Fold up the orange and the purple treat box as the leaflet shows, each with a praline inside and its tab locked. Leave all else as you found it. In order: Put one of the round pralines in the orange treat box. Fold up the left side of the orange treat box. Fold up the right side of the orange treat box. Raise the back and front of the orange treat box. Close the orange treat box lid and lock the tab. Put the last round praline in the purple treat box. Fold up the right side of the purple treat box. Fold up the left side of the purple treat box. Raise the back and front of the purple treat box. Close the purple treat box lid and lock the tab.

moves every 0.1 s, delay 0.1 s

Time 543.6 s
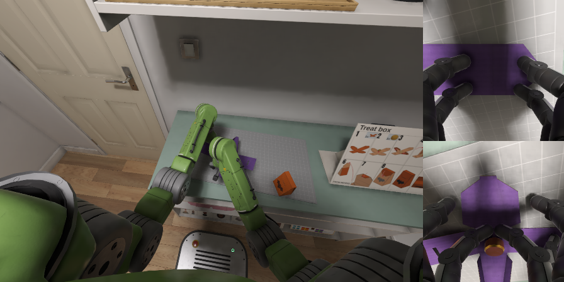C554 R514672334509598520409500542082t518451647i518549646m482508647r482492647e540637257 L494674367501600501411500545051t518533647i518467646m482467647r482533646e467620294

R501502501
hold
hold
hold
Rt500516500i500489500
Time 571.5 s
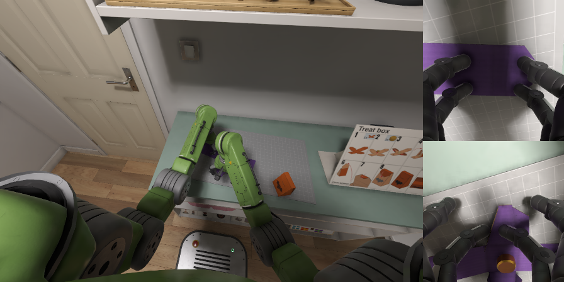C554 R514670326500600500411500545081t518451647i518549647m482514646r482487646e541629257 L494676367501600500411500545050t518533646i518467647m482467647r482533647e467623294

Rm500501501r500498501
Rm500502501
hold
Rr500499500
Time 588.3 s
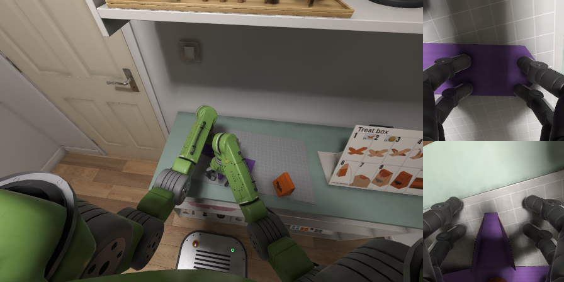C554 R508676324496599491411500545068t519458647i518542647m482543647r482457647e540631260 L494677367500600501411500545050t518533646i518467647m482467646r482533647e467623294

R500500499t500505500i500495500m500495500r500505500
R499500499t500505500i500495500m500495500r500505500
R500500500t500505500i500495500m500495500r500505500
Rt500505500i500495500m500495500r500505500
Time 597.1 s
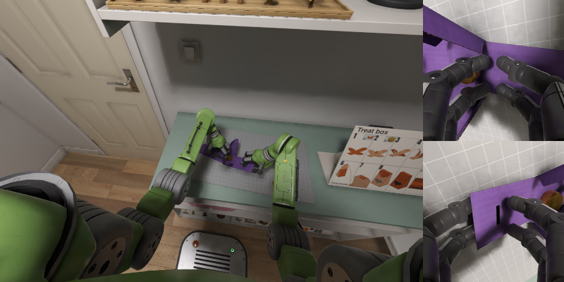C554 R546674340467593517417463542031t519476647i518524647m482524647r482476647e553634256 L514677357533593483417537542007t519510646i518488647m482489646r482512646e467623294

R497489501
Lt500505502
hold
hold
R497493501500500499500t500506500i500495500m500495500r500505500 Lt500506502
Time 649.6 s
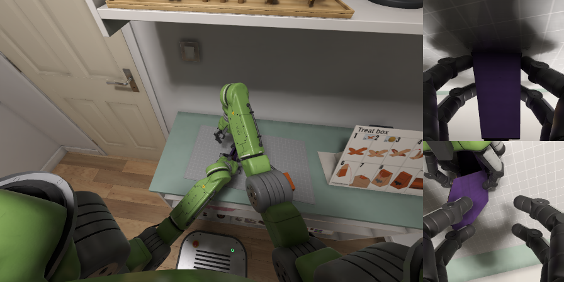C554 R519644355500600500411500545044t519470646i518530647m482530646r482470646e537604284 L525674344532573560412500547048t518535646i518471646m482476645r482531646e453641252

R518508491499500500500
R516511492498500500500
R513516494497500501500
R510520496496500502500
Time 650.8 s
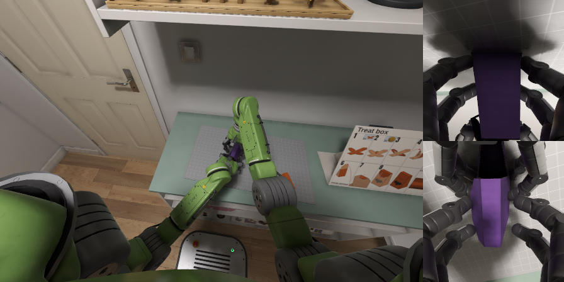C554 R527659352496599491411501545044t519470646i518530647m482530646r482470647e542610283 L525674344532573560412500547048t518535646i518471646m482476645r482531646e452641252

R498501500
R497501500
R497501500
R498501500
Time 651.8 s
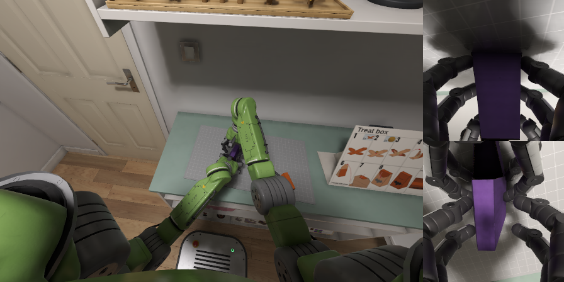C554 R526660353496599491411501545042t519471646i518529647m482529646r482470646e541611283 L525674344532573560412500547048t518535646i518471646m482476645r482531646e452641252

R503499498t500501499i500499499m500499500r500502500
R502499498t500502498i500498498m500499498r500508499
R502499498t500503498i500498498m500498498r500509498
Rt500507499i500492498m500493498r500511498
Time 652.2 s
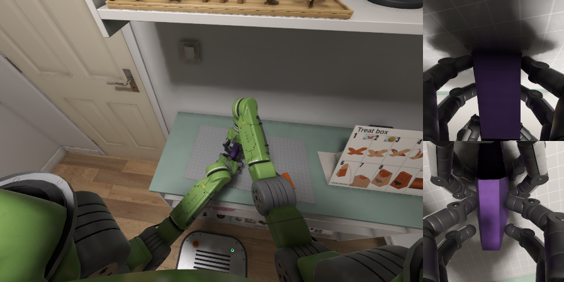C554 R527660352496599491411500545029t519475646i518521646m482522646r482471646e542611283 L525674344532573560412500547048t518535646i518471646m482477645r482531646e452641252

R501500499i500494499
hold
hold
Ri500495499
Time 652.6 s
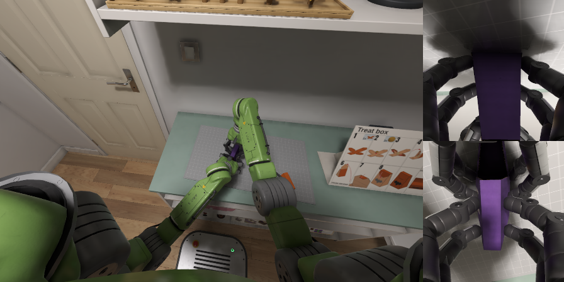C554 R528660352496599491411500545023t519479646i518518645m482519645r482478645e542611283 L525674344532573560412500547048t518535646i518471646m482477645r482531646e452641252

hold
L500500500t500486497i500519495m500514495r500488497
L500499502500499500500t500495499i500506499m500505499r500496499
L499499504500498500500t500501500i500499500m500499500r500501500
L499499502t500501500i500499500m500499500
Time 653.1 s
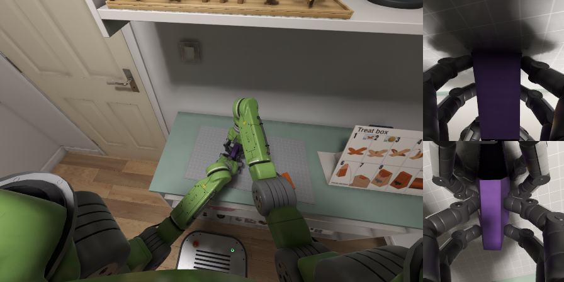C554 R528660352496599491411500545023t519479646i518518645m482519645r482478645e542611283 L525674345531573560412500547049t518535646i518470646m482476645r482531646e453641252

L497500497t500502500i500499500m500499500r500502500
L492500486t500503500i500499500m500499500r500503500
L487500474500499500500t500504500i500497500m500497500r500505500
R500499498500500500500 L484499466t500502500
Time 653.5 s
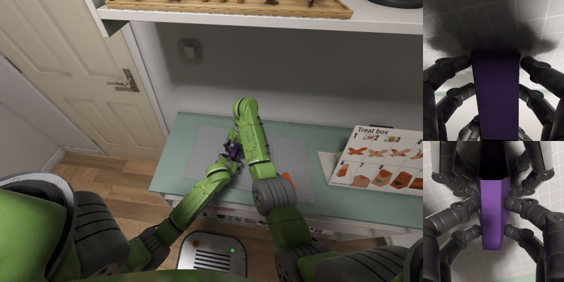C554 R527660352496599491411500545023t519479646i518518645m482519645r482478645e542611282 L523674343531573561411500546054t518537646i518468647m482472646r482533646e451641250

L482499464500498500500t500499500
L482501466500497500500i500496500m500495500
L483502473500496500500m500492501r500502501
L481502488500496500500
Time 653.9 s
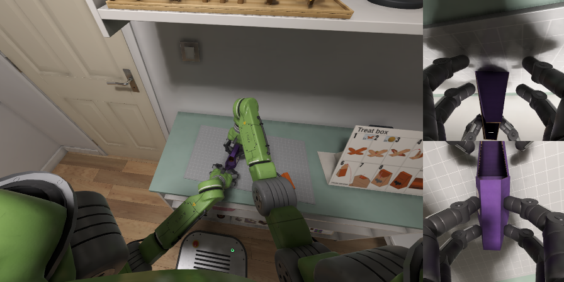C554 R528660352496599491411500545023t519479646i518518645m482519645r482478645e542611283 L516674328529573562410500543057t518538646i518465646m482470646r482536646e439640241

L480501502500497500500
L484500510m500498500
L490500514
L498499514
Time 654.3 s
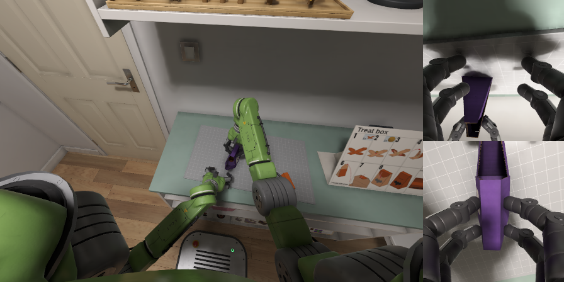C554 R528660352496599491411500545023t519479646i518518645m482519645r482478645e542611283 L508674327527573563408500539060t518538646i518462646m482463647r482538646e436638236

L504496513
L506492512
L506489511
L506489510
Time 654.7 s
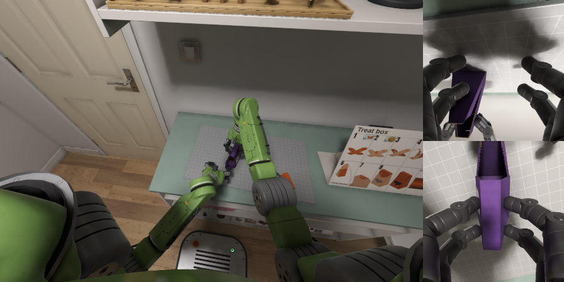C554 R528660352496599491411500545023t519479646i518518645m482519645r482478645e542611283 L508673334527573562408500539060t518538646i518462646m482462647r482538646e440639238

L506489510
L506490511
L505493510
L504496507
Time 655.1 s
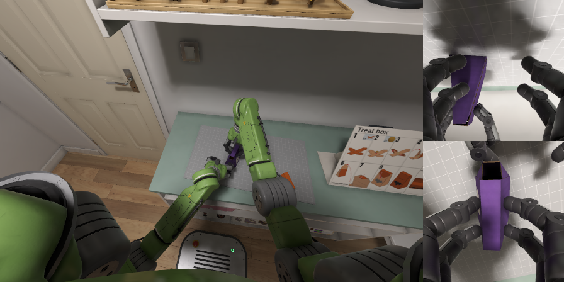C554 R528660352496599491411500545023t519479646i518518645m482519645r482478645e542611283 L511669338526573563408500539060t518538646i518462646m482462647r482538646e445640243

L503497505
L502497503
L499497500
L483493492499500500500
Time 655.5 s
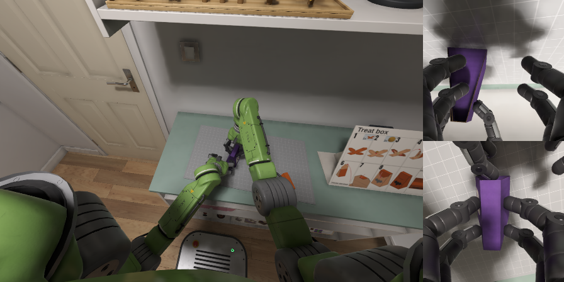C554 R528660352496599491411500545023t519479646i518518645m482519645r482478645e542611283 L512668341526574562408500539060t518538646i518462646m482462646r482538646e447640245

L466490485496502502500
L456484490492504504500
L457480500490505505500
L473486503493504503500
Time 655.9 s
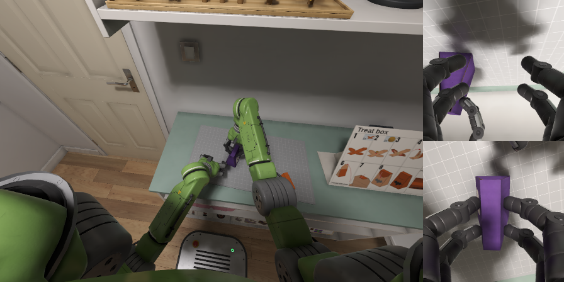C554 R528660352496599491411500545023t519479646i518518645m482519645r482478645e542611283 L500663337526578557409500542060t518538646i518462646m482462646r482538646e444638239

hold
L499500500
L500500499500500501500
Ri500496499m500497499r500503499 L497498500500499501500
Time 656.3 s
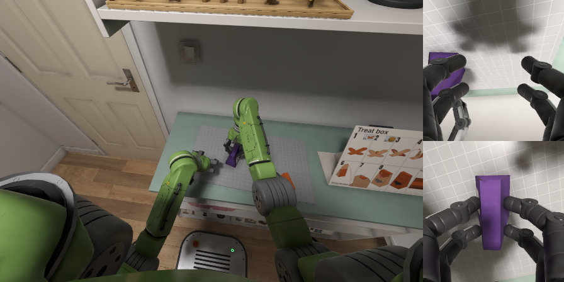C554 R528660352496599490411500545022t519479646i518518645m482519645r482478645e542611283 L493660338526582551411500545060t518538646i518462646m482462646r482538646e447637240

Rt500501500i500499500m500499500r500501500 L481493505498496501500
R501500499t500499500i500501500m500501500r500499500 L463487511496493502500
Rt500498500r500499500 L454484514495491502500
R500501499t500498500i500502500m500502500r500498500 L453483515494490502500
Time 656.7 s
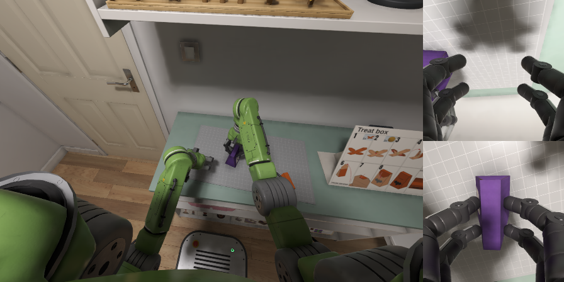C554 R528660352496599491411500545024t519479646i518519646m482520646r482477646e542611283 L485657341522584550409500540060t518538646i518462646m482462646r482538646e449636242

Rt500497500i500503500m500503500r500497500 L453483515494490503500
R500499499t500494500i500508500m500507500r500494500 L453483515495490503500e504494528
R500495499t500489501i500514501m500513501r500488501 L453483514495490502500e501495531
R500490499t500488500i500515501m500514501r500487501 L455484513495491502500
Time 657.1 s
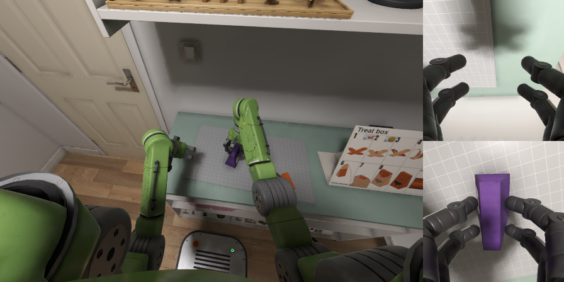C554 R528660352496599491411500545031t519475646i518522646m482523646r482474646e542611283 L464650347513588546404500527060t518538646i518462646m482462646r482538646e452633252

R500481499t500491500i500512501m500511501r500491501 L464487511495493502500
R501472499r500496500 L473490508496494502500
R506465497501499500500i500503500m500503500 L486494503
R512464494503498499500 L496497500
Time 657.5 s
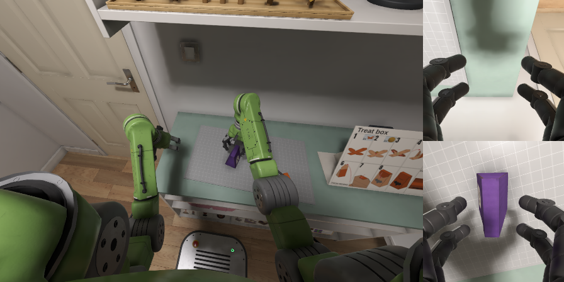C554 R528653352496599491411500545058t519463646i518537647m482536647r482462647e542607283 L448646352507591540401500517060t518538646i518462646m482462646r482538646e451630262

R525475489506497498500
R537489485508495497500
R543498483510493496500e514510469
R543501483510493496500e513514466
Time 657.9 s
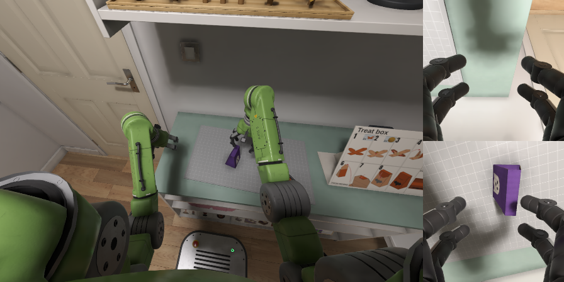C554 R538642348498600500409499540059t519462646i518538647m482538647r482462647e546604275 L447645353506591540401500516060t518538646i518462646m482462646r482538646e451629263

R542502484510494496500
R539502485509494496500
R532501487508495497500
R524501489506496498500
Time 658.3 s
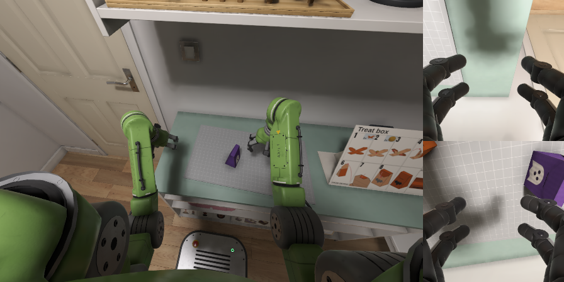C554 R556642342503599515405498531059t519462646i518538647m482538647r482462647e551609262 L447644353506591540401500516060t518538646i518462646m482462646r482538646e450629264

R513501494
R504500498
R501500499500500499500
R500500499
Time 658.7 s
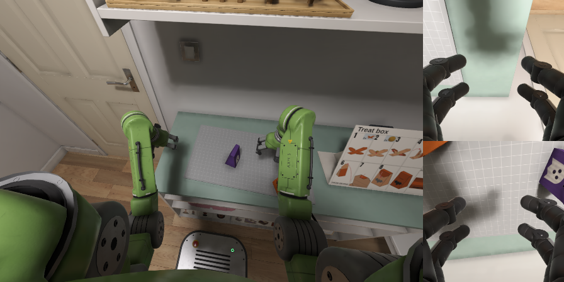C554 R562642340503598521404498527059t519462646i518538647m482538647r482462647e552612257 L447644353506591540401500516060t518538646i518462646m482462646r482538646e450629264

hold
hold
hold
hold
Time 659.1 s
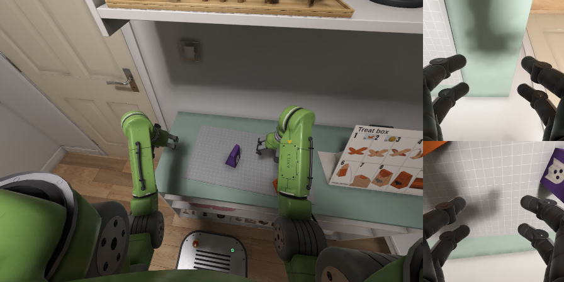C554 R562642340504598521404498527059t519462646i518538647m482538647r482462647e552612257 L447644353506591540401500516060t518538646i518462646m482462646r482538646e450629264

hold
hold
hold
hold
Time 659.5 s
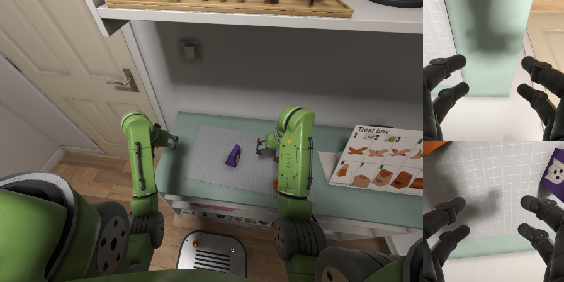C554 R562643340504598521404498527059t519462646i518538647m482538647r482462647e552612257 L447644353506591540401500516060t518538646i518462646m482462646r482538646e450629264

hold
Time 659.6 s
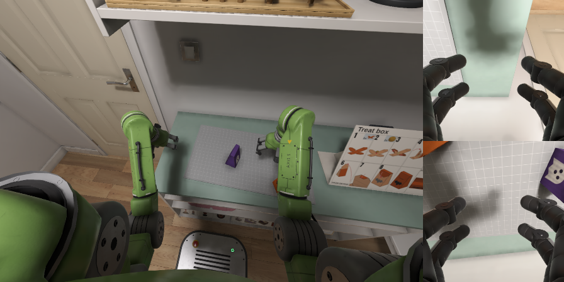C554 R562643340504598521404498527059t519462646i518538647m482538647r482462647e552612257 L447644353506591540401500516060t518538646i518462646m482462646r482538646e450629264

hold
hold
hold
hold
hold
R500499499
done
